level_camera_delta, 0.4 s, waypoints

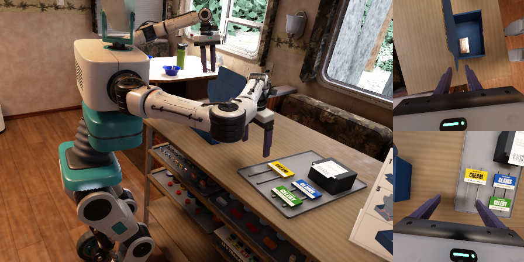R 279 514 937, 19 97 12, 51 1 -86, 111. L 105 373 1421, 18 97 -19, -84 5 -55, 40. Base. Camera 628, 5 45 89, 99 -11 0

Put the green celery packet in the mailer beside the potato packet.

R566503355499501500500 L500500500 B500500500
